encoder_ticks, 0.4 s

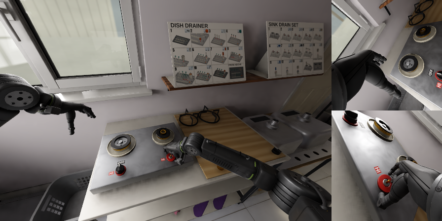R joints 64 21 -81 97 60 -54 17, 478 76 843, -6 5 -100, 51 86 2, 35, tips 13 6 94, 13 72 95, 5 36 61, -8 34 54, -18 33 47. L joints -67 79 95 124 87 -81 24, 387 417 1086, 0 0 -100, -100 0 0, 81, tips 13 10 103, 18 -89 104, 3 -90 105, -11 -90 102, -24 -88 86. Torso joints 684. Base. Camera 139 23 1373, 80 19 -56, 23 -97 0
2773,2292,1131,3153,2725,1429,2242,35,13,6,94,13,72,95,5,36,61,-8,34,54,-18,33,47,1286,2944,3129,3464,3042,1124,2316,81,13,10,103,18,-89,104,3,-90,105,-11,-90,102,-24,-88,86,684,0,0,2048

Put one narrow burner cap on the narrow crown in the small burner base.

2775,2294,1134,3158,2726,1427,2244,36,13,6,94,13,72,95,5,36,61,-8,34,54,-18,33,48,1286,2944,3129,3464,3042,1124,2316,81,13,10,103,18,-89,104,3,-90,105,-11,-90,102,-24,-88,86,684,0,0,2048
